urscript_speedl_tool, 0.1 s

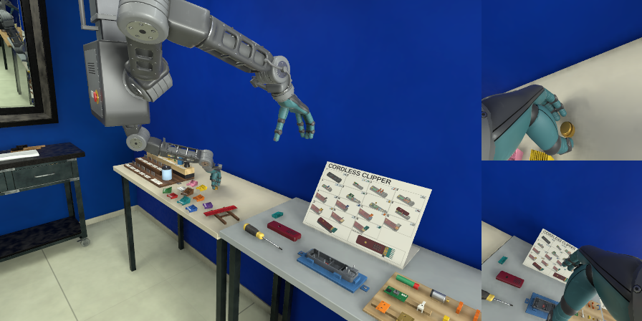R 165 196 908, 0 100 0, 83 0 55, 96, tips 15 -12 123, 21 106 124, 4 106 125, -13 107 122. L -125 651 1591, 0 100 3, -28 2 -96, 40, tips 15 -19 124, 24 -75 125, 6 -75 125, -10 -40 66. Base. Camera 1534, 1 30 95, 100 -3 0

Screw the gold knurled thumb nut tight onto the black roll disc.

speedl(in_tool([0.000, 0.000, 0.000, 0.00, 0.00, 0.00]), a=5) # right
rq_move(0) # right
set_thumb([0.000, 0.000, 0.000]) # right
set_index([0.000, 0.000, 0.000]) # right
set_middle([0.000, 0.000, 0.000]) # right
set_ring([0.000, 0.000, 0.000]) # right
speedl(in_tool([0.000, -0.001, 0.025, 0.00, 0.00, 0.00]), a=5) # left
rq_move(148) # left
set_thumb([0.000, 0.000, 0.000]) # left
set_index([0.000, 0.000, 0.000]) # left
set_middle([0.000, 0.000, 0.000]) # left
set_ring([0.000, 0.000, 0.000]) # left
set_base([0.000, 0.000, 0.00])
